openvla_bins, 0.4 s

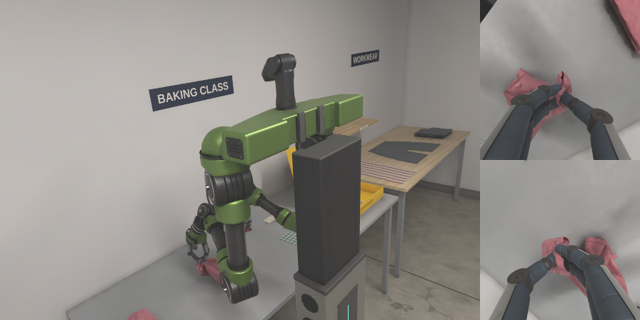R 31 333 1635, 10 94 32, 30 28 -91, 0, tips 0 -7 146, 12 1 147, -12 5 148. L -174 434 1396, 10 94 32, -99 9 7, 0, tips 0 7 145, 12 -6 147, -12 -5 147. Base. Camera 1040, -10 -94 -32

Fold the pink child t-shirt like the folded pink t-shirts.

128 126 127 128 128 128 0 128 128 128 128 128 128 128 128 128 128 128 128 128 128 128 0 128 128 128 128 128 128 128 128 128 128 128 128
